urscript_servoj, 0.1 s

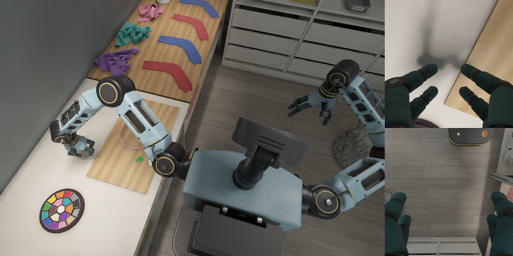R joints 105 52 -72 106 -71 115 150, 412 -212 1091, 0 0 -100, 0 100 0, 112, tips 19 -66 131, 19 66 131, -19 66 131, -19 -66 131. L joints 139 43 95 96 -121 -52 -14, 95 676 857, 9 5 -100, 40 -92 -1, 31, tips 19 24 131, 19 -23 131, -19 -24 131, -19 23 131. Torso joints 630. Base. Camera -174 102 1791, 49 12 -86, 28 -96 2
servoj([1.8317, 0.9057, -1.2629, 1.8580, -1.2457, 2.0065, 2.6205]) # right
rq_move(0) # right
set_thumb([0.019, -0.066, 0.131]) # right
set_index([0.019, 0.066, 0.131]) # right
set_middle([-0.019, 0.066, 0.131]) # right
set_ring([-0.019, -0.066, 0.131]) # right
servoj([2.4210, 0.7512, 1.6602, 1.6710, -2.1173, -0.9106, -0.2441]) # left
rq_move(185) # left
set_thumb([0.019, 0.024, 0.131]) # left
set_index([0.019, -0.023, 0.131]) # left
set_middle([-0.019, -0.024, 0.131]) # left
set_ring([-0.019, 0.023, 0.131]) # left
set_torso([0.630])
set_base([0.000, 0.000, 0.0000])

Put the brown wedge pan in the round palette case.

servoj([1.8328, 0.9053, -1.2617, 1.8564, -1.2436, 2.0077, 2.6205]) # right
servoj([2.3472, 0.6169, 1.8281, 1.6925, -2.1484, -0.8849, -0.1225]) # left
rq_move(184) # left
set_base([0.000, 0.000, -0.0001])
